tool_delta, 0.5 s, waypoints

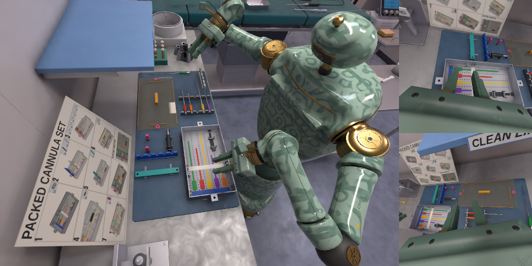R 14 427 684, -63 68 -38, -41 12 90, 30. L 106 566 268, -72 69 1, 0 -2 100, 30. Base. Camera 727, 7 82 57, 100 -9 0

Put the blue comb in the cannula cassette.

R504494528456507536500 L506577583507489493500 B500500500
